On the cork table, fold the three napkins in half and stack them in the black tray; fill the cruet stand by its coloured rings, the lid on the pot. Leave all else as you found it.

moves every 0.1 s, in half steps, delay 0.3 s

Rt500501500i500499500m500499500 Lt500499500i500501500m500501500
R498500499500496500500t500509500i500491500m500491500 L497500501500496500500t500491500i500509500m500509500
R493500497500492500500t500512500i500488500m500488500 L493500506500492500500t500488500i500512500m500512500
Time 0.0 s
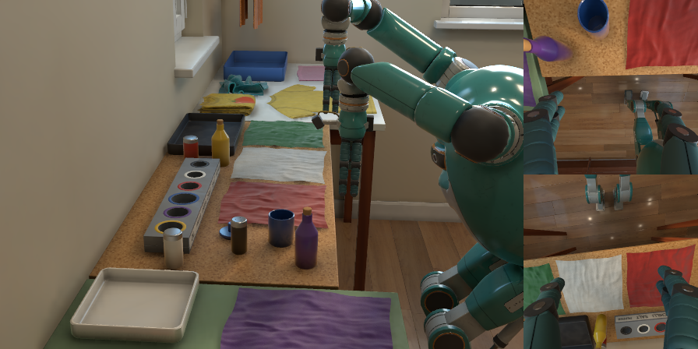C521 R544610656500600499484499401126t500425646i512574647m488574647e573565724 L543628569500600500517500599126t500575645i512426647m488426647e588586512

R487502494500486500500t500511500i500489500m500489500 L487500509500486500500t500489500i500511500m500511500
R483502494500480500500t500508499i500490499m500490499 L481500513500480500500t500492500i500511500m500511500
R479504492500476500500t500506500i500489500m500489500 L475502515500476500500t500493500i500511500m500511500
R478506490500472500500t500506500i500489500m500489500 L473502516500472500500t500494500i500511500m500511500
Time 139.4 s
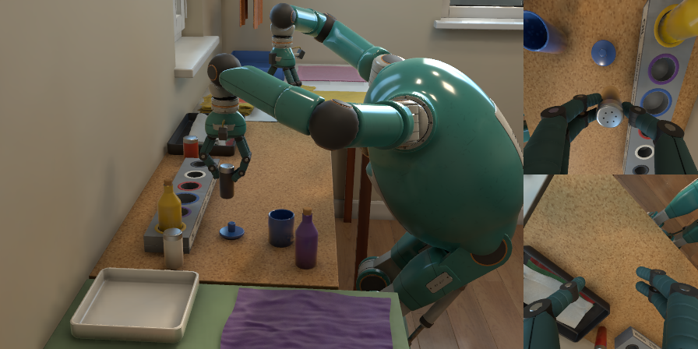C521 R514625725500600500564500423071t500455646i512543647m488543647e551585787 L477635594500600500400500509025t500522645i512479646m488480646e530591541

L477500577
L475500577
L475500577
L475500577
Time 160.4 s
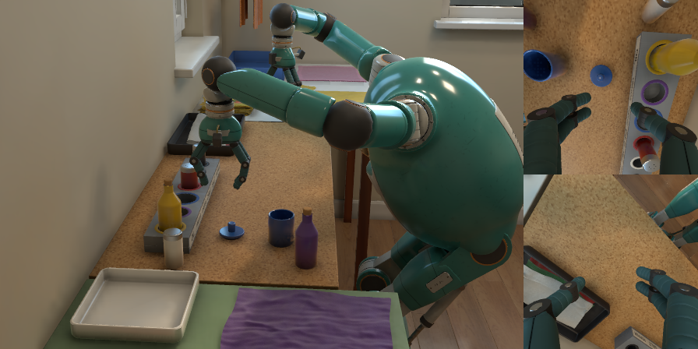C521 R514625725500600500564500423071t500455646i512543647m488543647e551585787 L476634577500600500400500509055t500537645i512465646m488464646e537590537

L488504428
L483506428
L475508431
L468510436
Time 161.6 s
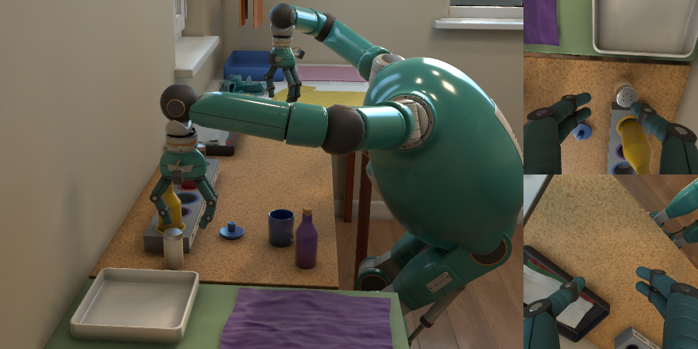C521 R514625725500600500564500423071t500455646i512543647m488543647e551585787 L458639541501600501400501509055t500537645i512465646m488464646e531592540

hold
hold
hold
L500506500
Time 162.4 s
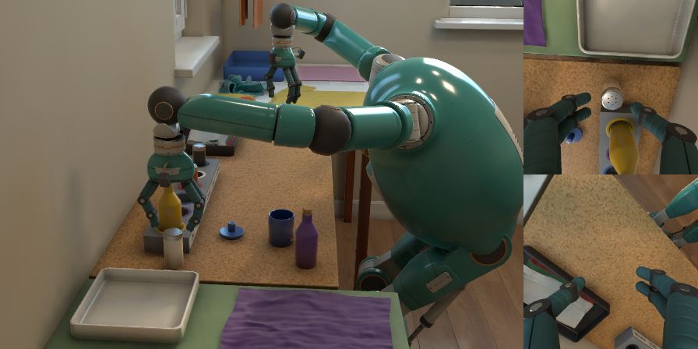C521 R514625725500600500564500423071t500455646i512543647m488543647e551585787 L453640541500600500400500509055t500537645i512465646m488464646e527594543

L497528501
L498526499499500502500
L498524499
L498518499
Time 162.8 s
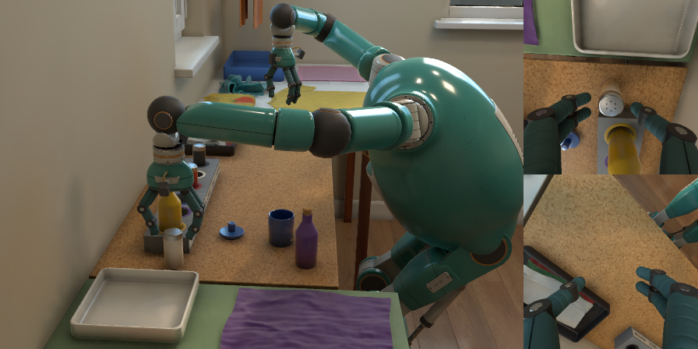C521 R514625725500600500564500423071t500455646i512543647m488543647e551585787 L453645541500600500400500509055t500537645i512465646m488464646e527595542

L500514500
hold
hold
hold
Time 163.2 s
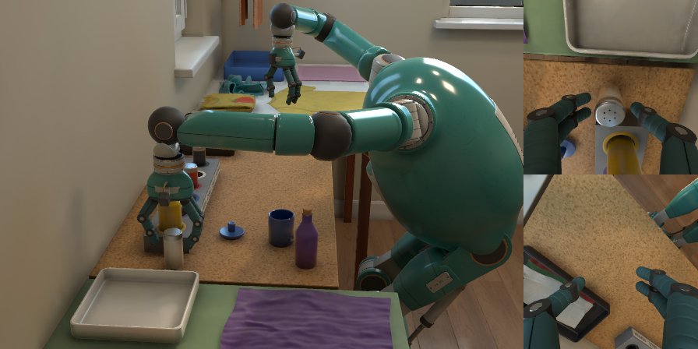C521 R514625725500600500564500423071t500455646i512543647m488543647e551585787 L452650541500600500400500509055t500537645i512465646m488464646e527596542

Lt500495500i500505500m500505500
hold
Lt500495500i500505500m500505500
Lt500495500i500505500m500505500
Lt500495500i500505500m500505500
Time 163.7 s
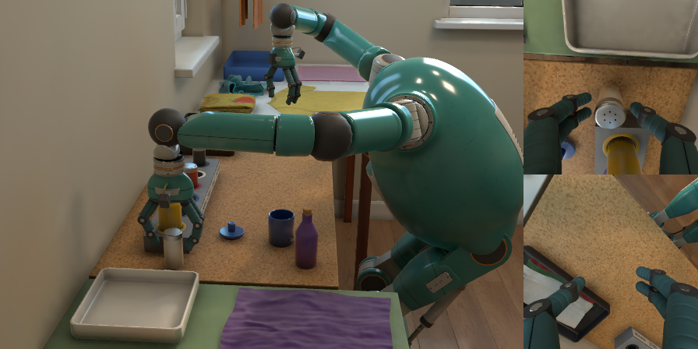C521 R514625725500600500564500423071t500455646i512543647m488543647e551585787 L452650541500600500400500509051t500535645i512466647m488466646e527596542

Lt500495500i500505500m500505500
Lt500495500i500505500m500505500
Lt500495500i500505500m500505500
Lt500495500i500505500m500505500
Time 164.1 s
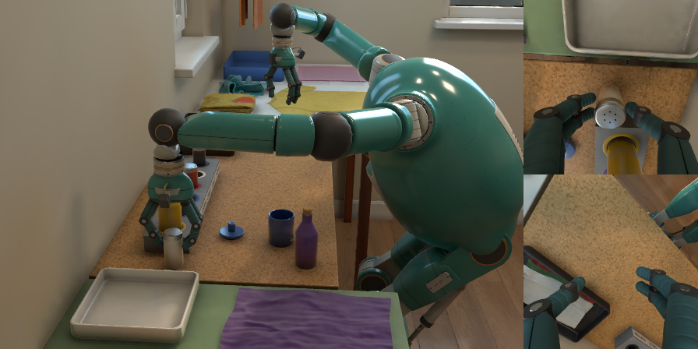C521 R514625725500600500564500423071t500455646i512543647m488543647e551585787 L452650541500600500400500509039t500529645i512472647m488472646e527596542

Lt500501500i500500499m500505500
Lt500496499i500503499m500503499
Lt500488496i500509497m500507497
Lt500481493i500513496m500511496
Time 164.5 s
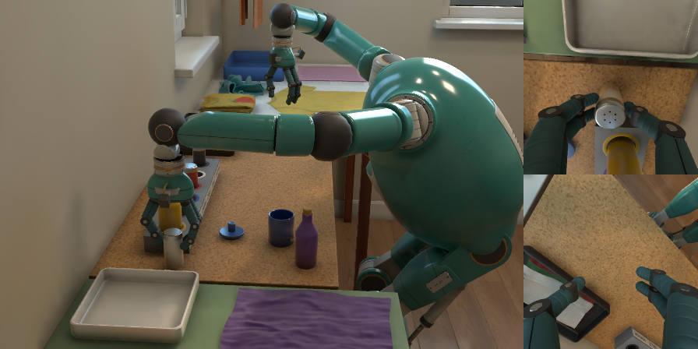C521 R514625725500600500564500423071t500455646i512543647m488543647e551585787 L452650541500600500400500509032t500525646i512476647m488477647e527596542

Lt500486495i500510497m500509497
Li500511498
Li500511497m500510497
hold
hold
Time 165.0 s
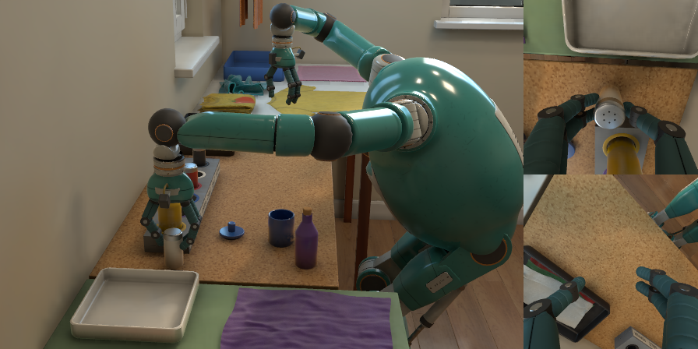C521 R514625725500600500564500423071t500455646i512543647m488543647e551585787 L452651541500600500400500509029t500524645i512476646m488478646e527596542

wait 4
L500486500t500485495i500512497m500511497
L503472499
L507454499i500513496
L518444500501502498500t500484494i500514496m500512496
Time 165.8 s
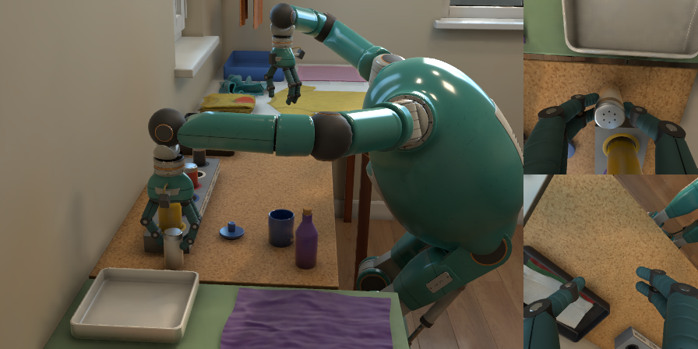C521 R514625725500600500564500423071t500455646i512543647m488543647e551585787 L452650541500600500400500509029t500524645i512476646m488478646e527596542

L540450504t500482493i500515495m500514495
L563466512t500481493
L571476523m500514496
L565484535i500515495
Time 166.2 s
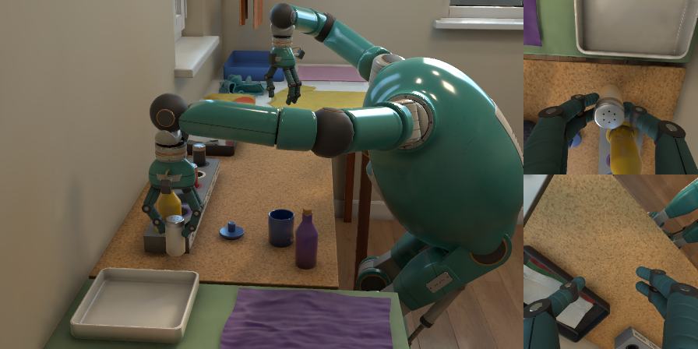C521 R514625725500600500564500423071t500455646i512543647m488543647e551585787 L454642541500600500400500510029t500523645i512476646m488478646e528594541

L549490554
L535494570
L524496576
L519498577
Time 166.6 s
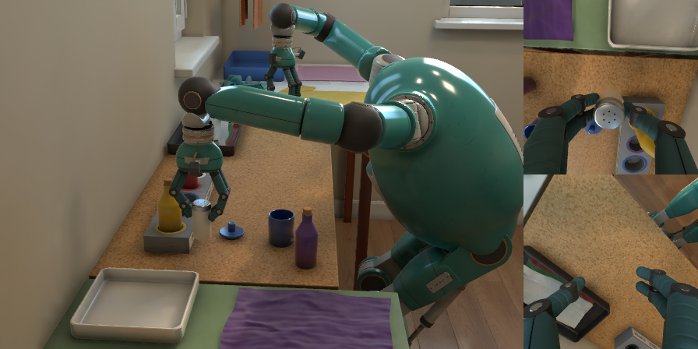C521 R514625725500600500564500423071t500455646i512543647m488543647e551585787 L468636545500600500400500510029t500523645i512477646m488478646e541590535

L513498579
L509500579
L505500582
L504498580
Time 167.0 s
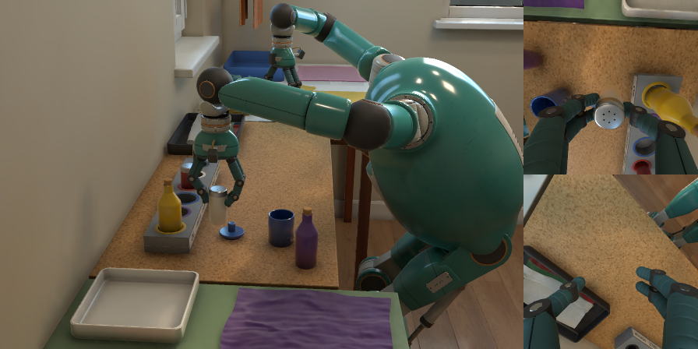C521 R514625725500600500564500423071t500455646i512543647m488543647e551585787 L475635561500600500400500510029t500523645i512477646m488478646e543589535

L503498579e462500520
L503500579
L502500580
L500500580
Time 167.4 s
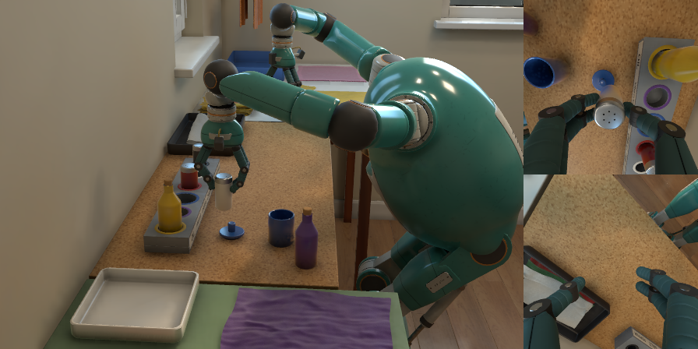C521 R514625725500600500564500423071t500455646i512543647m488543647e551585787 L476635579500600500400500510029t500523645i512477646m488478646e537590537

L500498580
L499498581
L497500581
L495500580
